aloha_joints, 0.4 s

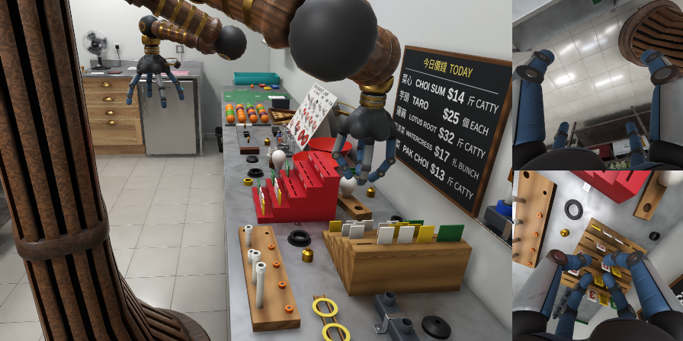R joints 75 71 -105 110 68 -83 79, 575 -409 234, 0 1 -100, 76 -65 -1, 36, tips 0 -28 178, 28 0 178, 0 27 179, -28 0 178. L joints -23 63 109 139 -58 -98 -28, 299 502 278, 0 0 -100, 0 -100 0, 195, tips 0 110 179, 110 0 179, 0 -110 179, -110 0 179. Torso joints 620. Base. Camera -86 -1006 602, 46 79 -39, 87 -50 2
[-0.399, 1.103, 1.908, 2.420, -1.016, -1.717, -0.490, 1.00, 0.000, 0.110, 0.179, 0.110, 0.000, 0.179, 0.000, -0.110, 0.179, -0.110, 0.000, 0.179, 1.305, 1.245, -1.828, 1.916, 1.182, -1.443, 1.377, 0.18, 0.000, -0.028, 0.178, 0.028, 0.000, 0.178, 0.000, 0.027, 0.179, -0.028, 0.000, 0.178, 0.620, 0.000, 0.000, 0.000]

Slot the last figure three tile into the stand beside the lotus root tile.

[-0.399, 1.102, 1.909, 2.418, -1.015, -1.715, -0.489, 1.00, 0.000, 0.110, 0.179, 0.110, 0.000, 0.179, 0.000, -0.110, 0.179, -0.110, 0.000, 0.179, 1.439, 1.245, -1.786, 1.787, 1.203, -1.437, 1.480, 0.19, 0.000, -0.029, 0.179, 0.028, 0.000, 0.179, 0.000, 0.027, 0.179, -0.028, 0.000, 0.178, 0.620, 0.000, 0.000, 0.000]
